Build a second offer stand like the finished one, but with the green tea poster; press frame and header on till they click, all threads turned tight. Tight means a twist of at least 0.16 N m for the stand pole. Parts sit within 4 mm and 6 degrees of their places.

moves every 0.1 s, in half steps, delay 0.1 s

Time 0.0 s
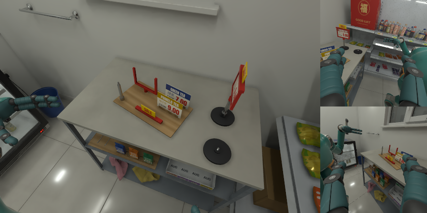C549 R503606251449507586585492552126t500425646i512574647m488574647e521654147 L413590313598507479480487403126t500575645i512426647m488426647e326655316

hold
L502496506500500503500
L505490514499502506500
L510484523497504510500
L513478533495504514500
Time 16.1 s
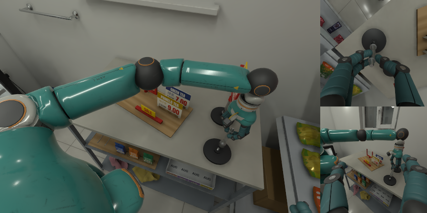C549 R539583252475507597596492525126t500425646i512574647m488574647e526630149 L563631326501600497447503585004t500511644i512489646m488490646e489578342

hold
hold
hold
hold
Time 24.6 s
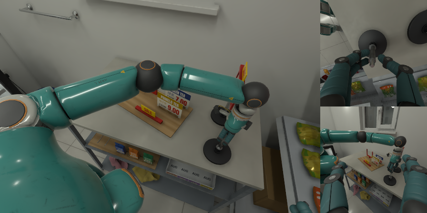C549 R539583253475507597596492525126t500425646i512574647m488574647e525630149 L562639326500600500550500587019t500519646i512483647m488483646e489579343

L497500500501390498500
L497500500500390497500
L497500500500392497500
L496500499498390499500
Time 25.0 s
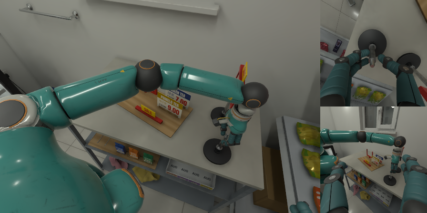C549 R539583252475507597596492525126t500425646i512574647m488574647e525630149 L561639326501600500480500598019t500519646i512483647m488483646e489579343

L497500497500390500500
L498500499501398498500
L498500499501438498500
L500500500500478500500
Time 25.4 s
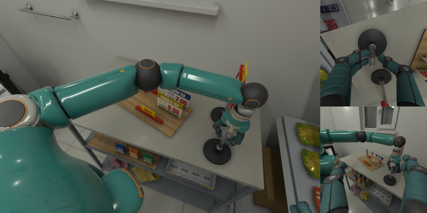C549 R539583252475507597596492525126t500425646i512574647m488574647e525630149 L561638326501600500418500557019t500519646i512483647m488483646e488579344

hold
L500500500
Lt500496500i500504500m500504500
L500498500t500495500i500505500
L501498498500502500500t500495500i500505500m500505500
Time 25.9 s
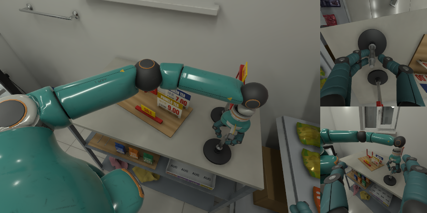C549 R539583252475507597596492525126t500425646i512574647m488574647e525630149 L561638326500600500415500553018t500518646i512484647m488483646e488579344

L501498498500504500500t500495500i500505500m500505500
L500500500500504500500t500498499i500501499m500501499
L500500500500508500500t500493497i500505498m500505498
L500500500500518500500t500488494i500509496m500509496
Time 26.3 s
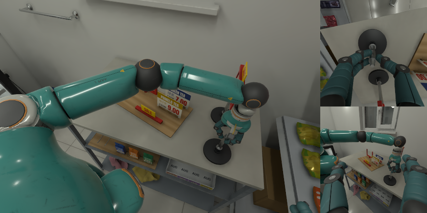C549 R539583252475507597596492525126t500425646i512574647m488574647e525630149 L561638326500600500416500555008t500513646i512488647m488487647e489578343

L502500501500552500500t500487494i500510496m500511496
L502500501499590502500t500487494i500510496m500511496
L503500503499606502500i500508497
L504502501499608502500
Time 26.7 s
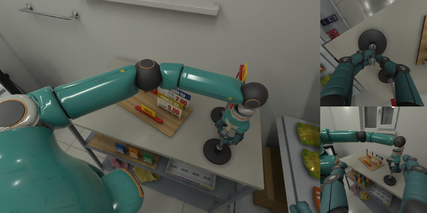C549 R539582252475507597596492525126t500425646i512574647m488574647e525630149 L561638326500600500444500583004t500511644i512491645m488488646e489579343

L503502500500608503500
L504502498502608501500t500485493i500509496m500512495
L504504498500610500500t500486494i500508497m500511496
L503504497499610502500
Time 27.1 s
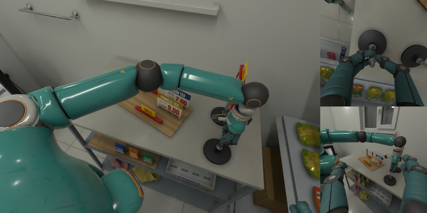C549 R539583253475507597596492525126t500425646i512574647m488574647e525630149 L562639326500600500522500598004t500511644i512491645m488489646e489579343

L504504495500610503500t500484493i500510496m500513495
L504504495500610503500t500483491i500511495m500515494
L502504494500610503500t500482490i500512494m500515493
L500504494500608503500i500512495
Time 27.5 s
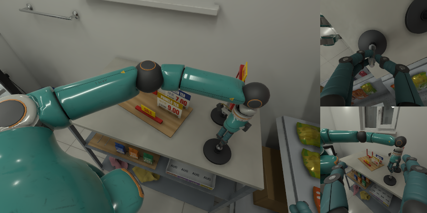C549 R539583253475507597596492525126t500425646i512574647m488574647e525630149 L562639326501600500587500549003t500510644i512491645m488489646e489579342

L500504494499608502500t500482491
L498504493499610502500
L498502493500610503500
L497504495500610503500
